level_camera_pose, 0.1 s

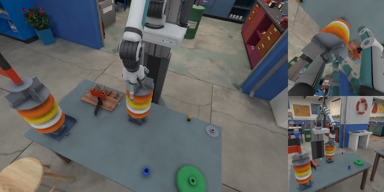R -7 483 530, 9 93 36, -90 -8 42, 2, tips 0 -9 147, 90 -29 145, 6 6 149, -7 7 147, -89 -29 145. Base. Camera 913, 6 74 67, 100 -8 0
R498621382509593536410492542002t500500500i500500500m500500500r500500500l500500500 B500500500

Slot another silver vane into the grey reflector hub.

R498621382509593536410492542004t500499500m501501499r501500500
